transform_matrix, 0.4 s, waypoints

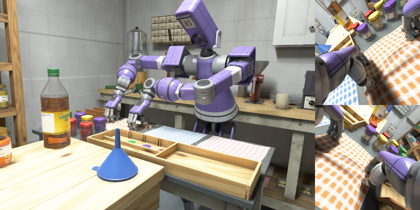R 416 -388 16, -4 0 -100, 100 6 -4, 22, tips 15 29 124, 21 64 125, 4 67 125, -12 61 121. L 436 -214 16, -4 0 -100, -99 11 4, 57, tips 15 -9 124, 21 -84 125, 4 -78 125, -12 -79 122. Base. Camera 1299 480 333, -82 -54 -18, -56 83 3
right matrix: -0.064 0.997 -0.040 0.416 0.998 0.064 -0.002 -0.388 0.001 -0.040 -0.999 0.016; gripper: 0.022; thumb: 0.015 0.029 0.124; index: 0.021 0.064 0.125; middle: 0.004 0.067 0.125; ring: -0.012 0.061 0.121
left matrix: -0.106 -0.994 -0.040 0.436 -0.994 0.106 0.004 -0.214 0.000 0.040 -0.999 0.016; gripper: 0.057; thumb: 0.015 -0.009 0.124; index: 0.021 -0.084 0.125; middle: 0.004 -0.078 0.125; ring: -0.012 -0.079 0.122
base: 0.000 0.000 0.000

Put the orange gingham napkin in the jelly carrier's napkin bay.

right matrix: -0.064 0.997 -0.041 0.416 0.998 0.064 -0.001 -0.388 0.001 -0.041 -0.999 0.015; index: 0.021 0.065 0.125; ring: -0.012 0.062 0.121
left matrix: -0.107 -0.994 -0.039 0.438 -0.994 0.107 0.003 -0.213 0.001 0.039 -0.999 0.014; gripper: 0.040; thumb: 0.015 -0.013 0.125; index: 0.021 -0.079 0.126; middle: 0.004 -0.080 0.126; ring: -0.012 -0.080 0.122
